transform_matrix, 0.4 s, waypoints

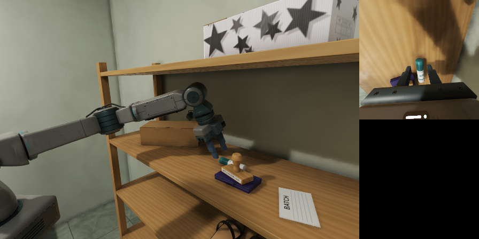R 303 -666 54, 6 -36 -93, 67 -67 31, 42. Camera -342 -581 321, 97 8 -22, 7 -100 -4
matrix: 0.739 0.671 0.063 0.303 0.644 -0.674 -0.362 -0.666 -0.200 0.308 -0.930 0.054; gripper: 0.042

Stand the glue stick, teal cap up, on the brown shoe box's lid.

matrix: 0.709 0.701 -0.073 0.295 0.674 -0.705 -0.221 -0.689 -0.207 0.108 -0.972 0.031
